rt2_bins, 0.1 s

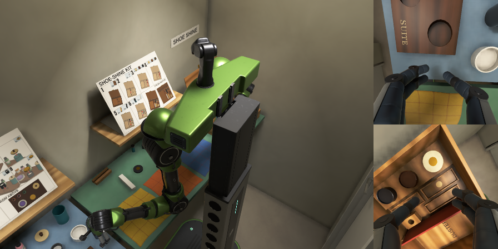R 149 -757 957, -8 -9 -99, -83 56 1, 63, tips 0 -41 145, 12 40 146, -12 39 146. L 276 476 941, 0 5 -100, 99 -12 -1, 27, tips 0 23 145, 12 -21 146, -12 -22 147. Base. Camera -427 843 2240, 41 -64 -66, -84 -54 0

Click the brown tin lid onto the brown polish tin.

0 136 141 128 127 128 140 120 128 128 128 128 128 128 128 128 128 128 128 128 128 128 128 200 128 128 128 128 128 128 128 128 128 128 128 128
